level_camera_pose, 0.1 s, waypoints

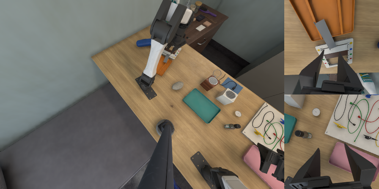R 599 506 -64, 21 89 40, 95 -8 -32, 75. L 218 561 603, 7 99 14, -51 -9 85, 44. Camera 620, 0 92 38, 100 0 0
R650627234521589540595492468075 L555640401507599514449491585044

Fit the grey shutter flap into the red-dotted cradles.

L553641398509598518426495567044
